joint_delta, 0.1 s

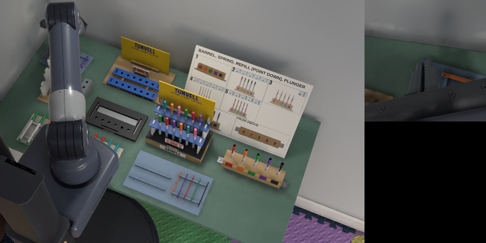R joints -30 74 63 52 54 56, 474 399 34, -29 57 -77, 89 46 1, 3. Torso joints 572. Base. Camera -488 -543 1689, 48 17 -86, 41 -91 4

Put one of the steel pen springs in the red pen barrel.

R500487508497503505497 B500500500
